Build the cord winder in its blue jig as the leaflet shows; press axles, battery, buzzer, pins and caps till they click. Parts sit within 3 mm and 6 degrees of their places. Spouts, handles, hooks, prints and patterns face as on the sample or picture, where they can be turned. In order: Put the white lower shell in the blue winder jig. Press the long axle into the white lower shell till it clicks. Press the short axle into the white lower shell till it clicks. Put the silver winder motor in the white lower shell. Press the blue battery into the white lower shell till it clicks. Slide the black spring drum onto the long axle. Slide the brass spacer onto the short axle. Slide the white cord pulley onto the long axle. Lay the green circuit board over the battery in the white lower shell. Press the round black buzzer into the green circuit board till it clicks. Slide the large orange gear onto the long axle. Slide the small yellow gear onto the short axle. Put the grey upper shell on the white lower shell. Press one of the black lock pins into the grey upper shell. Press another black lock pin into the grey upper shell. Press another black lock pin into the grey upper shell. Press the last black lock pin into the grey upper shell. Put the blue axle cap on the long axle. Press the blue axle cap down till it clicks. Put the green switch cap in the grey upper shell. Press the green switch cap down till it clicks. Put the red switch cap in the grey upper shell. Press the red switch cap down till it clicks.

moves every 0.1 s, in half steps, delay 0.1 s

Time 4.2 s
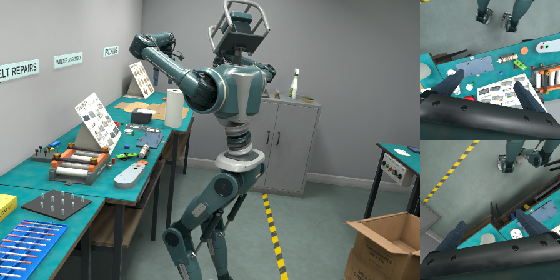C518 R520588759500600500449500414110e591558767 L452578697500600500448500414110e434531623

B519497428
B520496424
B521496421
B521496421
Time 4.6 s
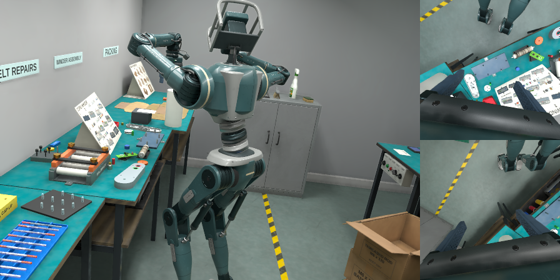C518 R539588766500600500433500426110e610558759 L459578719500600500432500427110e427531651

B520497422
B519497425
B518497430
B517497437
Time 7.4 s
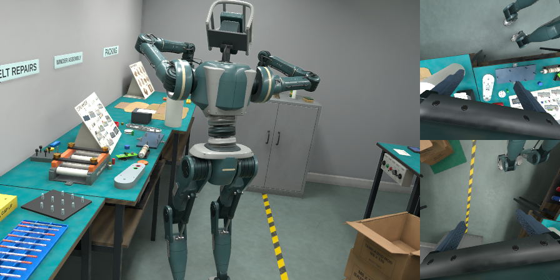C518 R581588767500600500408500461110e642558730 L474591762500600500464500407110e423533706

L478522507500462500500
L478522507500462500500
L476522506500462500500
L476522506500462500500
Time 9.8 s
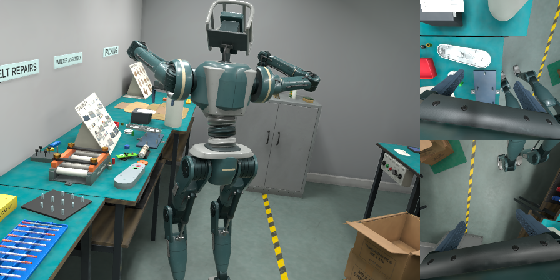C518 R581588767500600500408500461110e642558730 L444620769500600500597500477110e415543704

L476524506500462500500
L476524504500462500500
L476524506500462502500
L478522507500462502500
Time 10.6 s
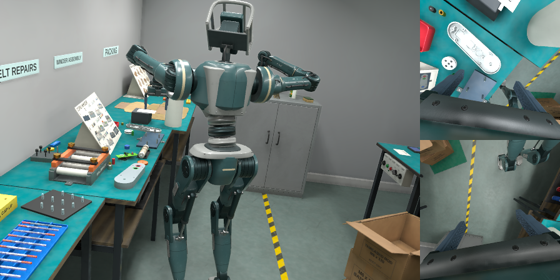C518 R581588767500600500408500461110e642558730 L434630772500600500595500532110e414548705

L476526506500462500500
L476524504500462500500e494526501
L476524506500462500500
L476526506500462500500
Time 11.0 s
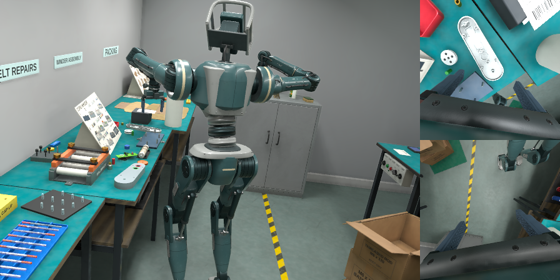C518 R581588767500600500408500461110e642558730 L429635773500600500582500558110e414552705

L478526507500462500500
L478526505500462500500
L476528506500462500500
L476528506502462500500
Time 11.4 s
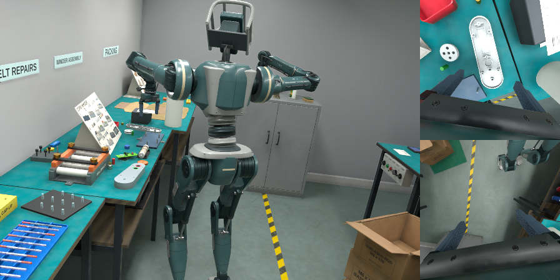C518 R581588767500600500408500461110e642558730 L425641775500600499562500578110e414556706

L478530507501462502500
L478534505500464502500
Re500500502 L480536505500468500474e503536505
L484536504500476500500e503534503
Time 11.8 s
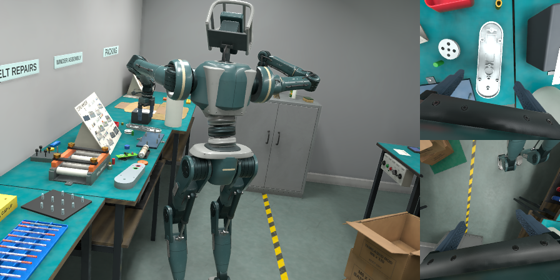C518 R581588767500600500408500461110e642558730 L420647776500600500538500592110e415561708

L489532501500484500500e503530503
L496520501e503516503
hold
hold
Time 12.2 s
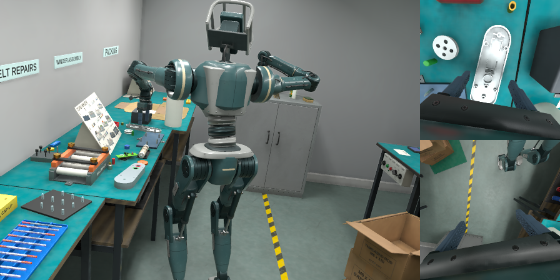C518 R581588767500600500408500461110e642558730 L417654776500600499526501597084e416567708

hold
hold
hold
L500510498500498500500
L501522496
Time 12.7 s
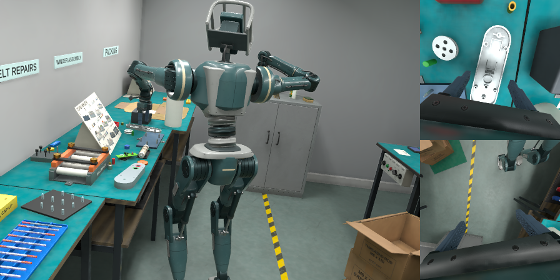C518 R581588767500600500408500461110e642558730 L417654776500600500526500597084e416567708

L499534498
L498538500500500498500
L500534500
L502524500
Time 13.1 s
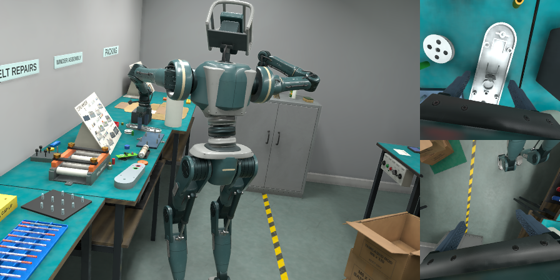C518 R581588767500600500408500461110e642558730 L417661776501600500525500597084e417571709

L502512500
L500504500
hold
L498500500500500500479
hold
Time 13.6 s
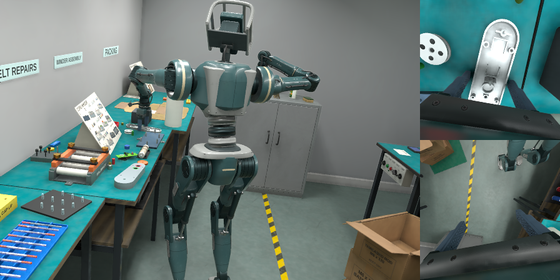C518 R581588767500600500408500461110e642558730 L417663776501600500525500597084e418573709

L500500500
hold
hold
hold
L500500500500500500491
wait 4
L501484502500502500500
L505464505500504502500
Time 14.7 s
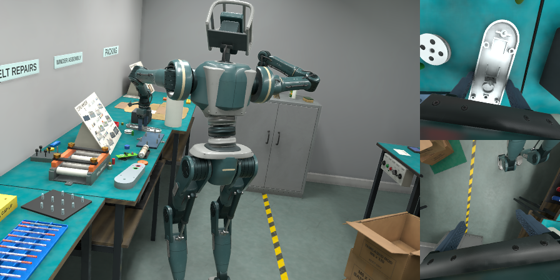C518 R581588767500600500408500461110e642558730 L417663776501600500525500597069e417573709

L514450512500514500500
L523446514500524500500
L527454507500532500500
L526464494500536500500
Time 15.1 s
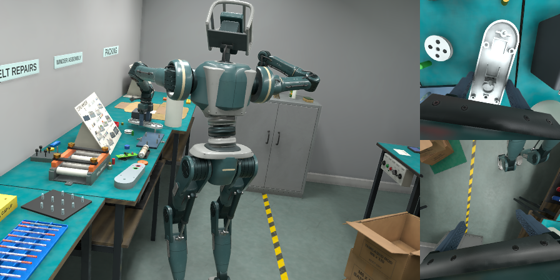C518 R581588767500600500408500461110e642558730 L420654778500600500535500594069e417568710

L523476475500536500500
L521482464500536500500
L520488453500536498500
L517492449500536498500
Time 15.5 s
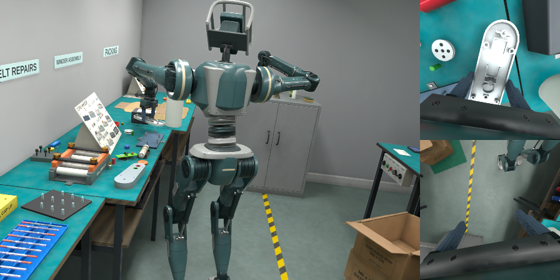C518 R581588767500600500408500461110e642558730 L425649774500600500558500581069e413562706

L516496444498536500500
L516496442498536500500
L517496440500536500500e475480467
L517498440500536500500e477482468
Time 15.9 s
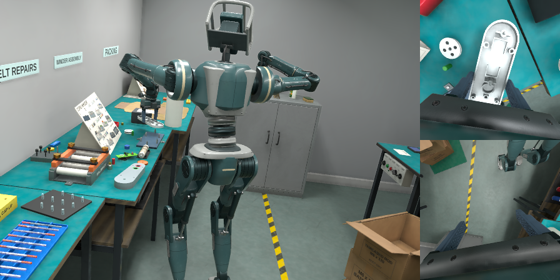C518 R581588767500600500408500461110e642558730 L428647762500600500578500563069e407558699

L517500438498536500500e476490463
L517502438498536500500e471510458
L515500438500536500500e472510456
L515500438500536500500e477498459
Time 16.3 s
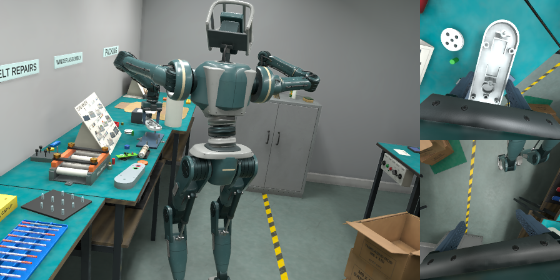C518 R581588767500600500408500461110e642558730 L432647749500600500592500540069e401556690

L515502438500536500500
L515502438498536500500e482506463
L514504442498534500500e481516460
L513510446500530500500
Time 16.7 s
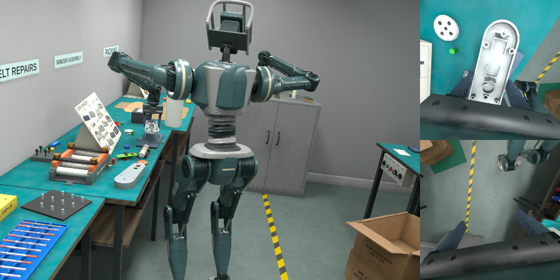C518 R581588767500600500408500461110e642558730 L435647736500600500599500514069e397557682

L510516461500522498500
L506522477498514500500
L502516490
hold
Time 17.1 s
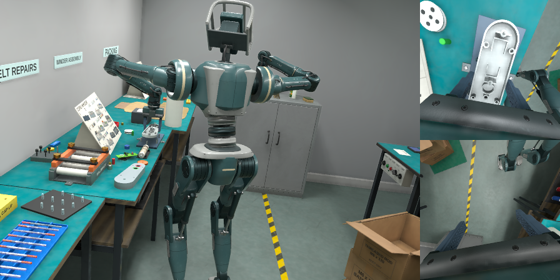C518 R581588767500600500408500461110e642558730 L438651727501600500600499496069e395560677

hold
hold
L500502500
L500506500
L498510500
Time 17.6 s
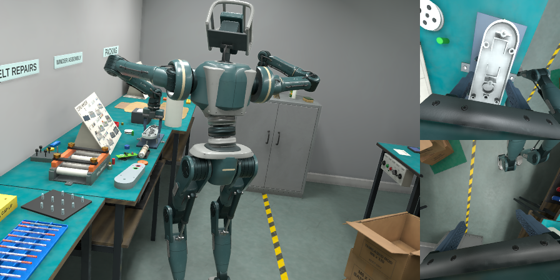C518 R581588767500600500408500461110e642558730 L438651727500600499600500496069e395560677

L498510500502500500500
L500510500
L500510500
L500510500
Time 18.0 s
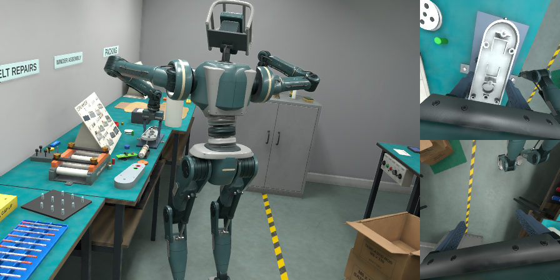C518 R581588767500600500408500461110e642558730 L437654727500600500600500496069e395561677

L500510500
L500512500e497518497
L500512500e498522493
L500510500e499518496
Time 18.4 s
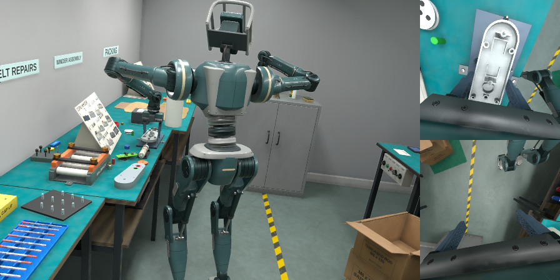C518 R581588767500600500408500461110e642558730 L438656727500600500600500496069e395563678

L500510500
L500510500
L500510500
L500510500
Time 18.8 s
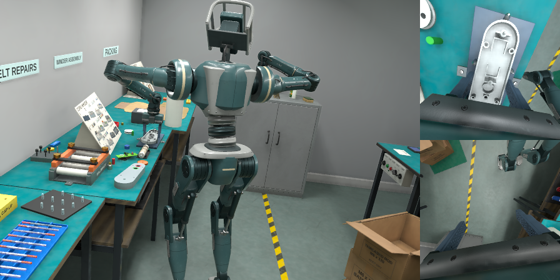C518 R581588767500600500408500461110e642558730 L438658727500600500600500496069e395566677

L500510500
L500508500
L500504500
hold
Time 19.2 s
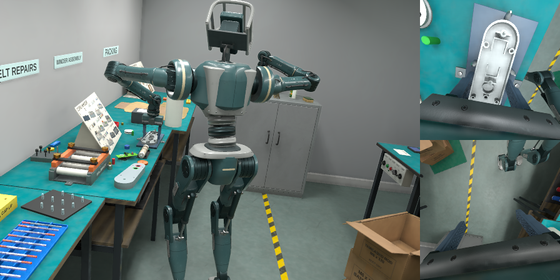C518 R581588767500600500408500461110e642558730 L437660727500600500600500496069e395567678

hold
L500500500
L500500502500500500510
L500500502500500500509
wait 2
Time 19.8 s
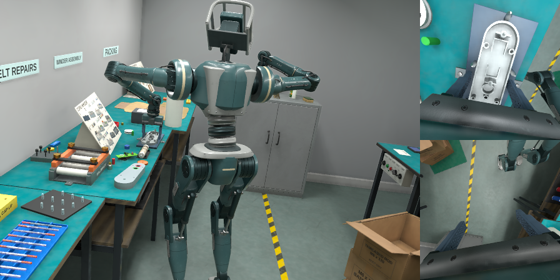C518 R581588767500600500408500461110e642558730 L437660727500600500600500496078e395567678

L500496500
L500476498
L500456498
L498448493
L492448484500500500460
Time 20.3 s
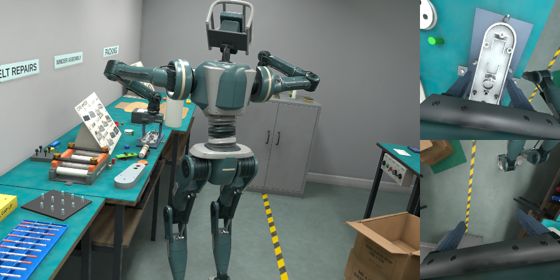C518 R581588767500600500408500461110e642558730 L438656727500600500600500496078e394565676

L479450458500498500460
L465454432500498500460
L456460413498498500460e482488380
L454464404498498500463
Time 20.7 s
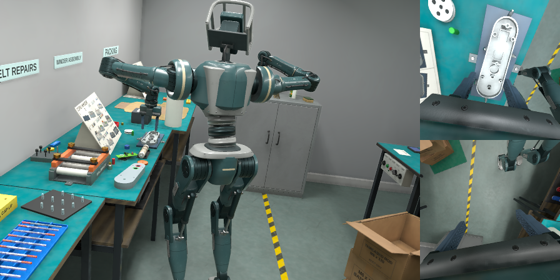C518 R581588767500600500408500461110e642558730 L433645719500600501600500497058e391561663

L454468404
L452470402
L450472401500498500500
L450472401
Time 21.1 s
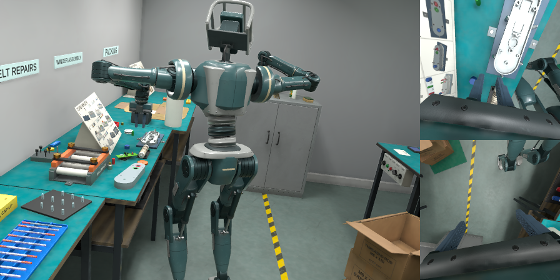C518 R581588767500600500408500461110e642558730 L423638698500600500600500498022e392564632

L450472403e575554362
L448472403498498501500
L446472402
L444472402
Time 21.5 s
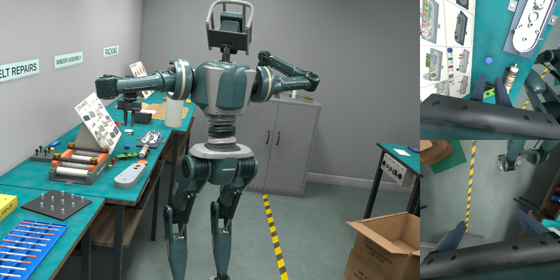C518 R581588767500600500408500461110e642558730 L413632678500600501600500499021e408574602

L441474403498498500500e585520430
L439476405
L434478408e560486457
L429478411
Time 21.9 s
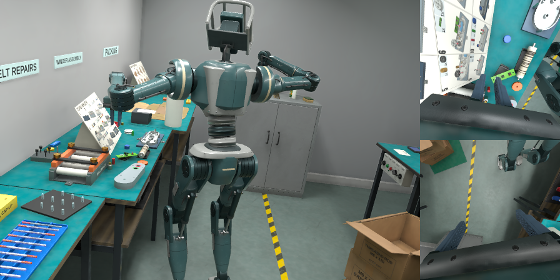C518 R581588767500600500408500461110e642558730 L401626657500600501600500501021e426579587

L424482415500500502500
L421488421e517492490
L412498429500502502500e495496503
L406508440498506501500e476498513
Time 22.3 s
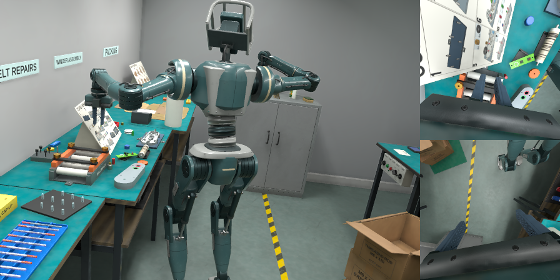C518 R581588767500600500408500461110e642558730 L385622639500600501600500501021e434575582

L399522457498508501500e459498523
L398538473500510502500
L402554488500514502500
L410568498500518502500
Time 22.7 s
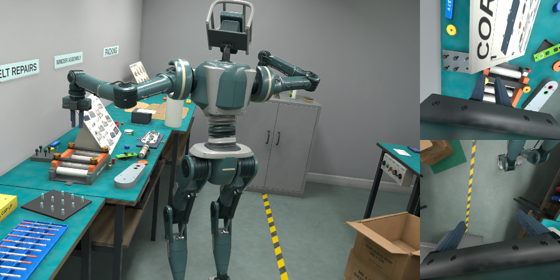C518 R581588767500600500408500461110e642558730 L365626629500600500600500495021e427574586

L424578508500520502500e441506547
L439580512500518502500e450510545
L462566511500512502500e467508533
L482548508e483508520
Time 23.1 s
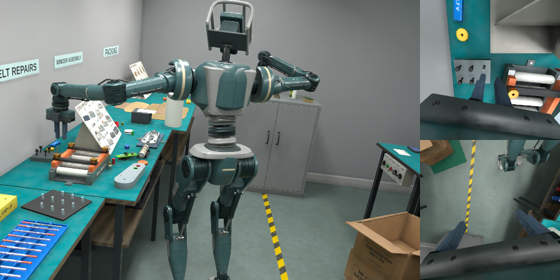C518 R581588767500600500408500461110e642558730 L349642629500600500598500483021e415575595

L493526502e494506509
hold
hold
L501500502
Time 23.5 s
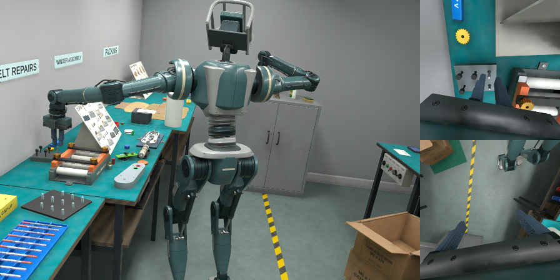C518 R581588767500600500408500461110e642558730 L346648630500600500598500480021e412576598

L500502502
L498512501
L496522501
L498526500
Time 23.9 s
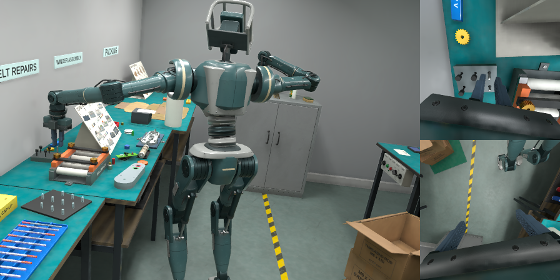C518 R581588767500600500408500461110e642558730 L346650630500600500598500480021e412576598

L498524500
L500514500
hold
hold
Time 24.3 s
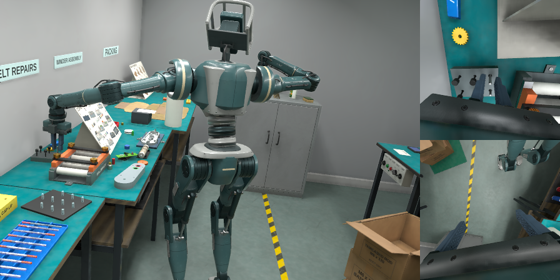C518 R581588767500600500408500461110e642558730 L346654630500600500598500480021e411576599

L500500500500500500479
hold
hold
hold
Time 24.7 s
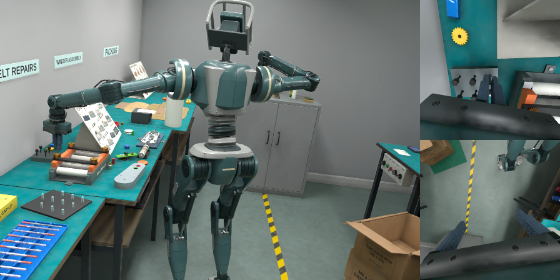C518 R581588767500600500408500461110e642558730 L346654630500600500598500480006e411576599

hold
hold
L500478500
L500454500
L500438500e507492489
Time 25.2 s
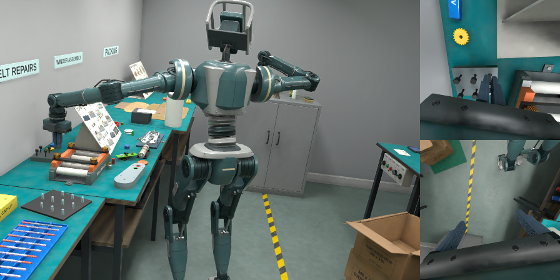C518 R581588767500600500408500461110e642558730 L346651630500600500598500480005e411576599

L502436499e509494488
L513440497e516500483
L530444495500498500500
L555444493500496500500
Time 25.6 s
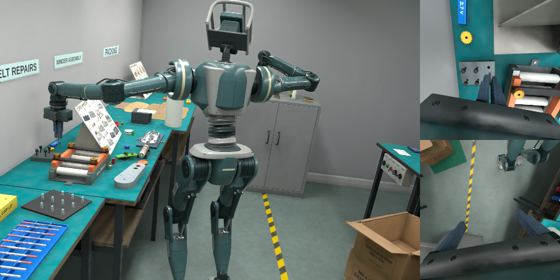C518 R581588767500600500408500461110e642558730 L348638630499600500598501480005e414575596

L577444490499496498500
L590446495500494498500e560504455
L596452503500494498500e561508460
L598464520e553504468
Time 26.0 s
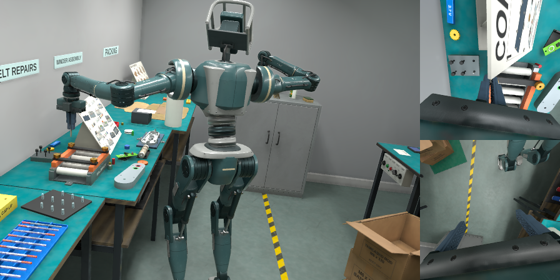C518 R581588767500600500408500461110e642558730 L364626629499600500599501484005e425574587

L598474537e541500477
L591488557e521500489
L582498570500502498500e503486497
L575508580e485472502
